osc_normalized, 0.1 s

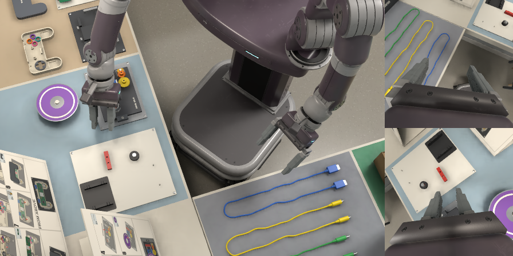R 547 -141 72, 43 31 -85, 51 -86 -6, 36. L 342 285 106, 66 -14 -74, -28 -96 -7, 94. Base. Camera 938 395 1521, -34 -21 -92, -61 79 4

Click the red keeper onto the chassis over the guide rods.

[0.032, 0.032, -0.005, -0.027, 0.010, 0.116, 0.24, 0.000, 0.000, 0.000, 0.000, 0.000, 0.000, -1.00, 0.000, 0.000, 0.000]
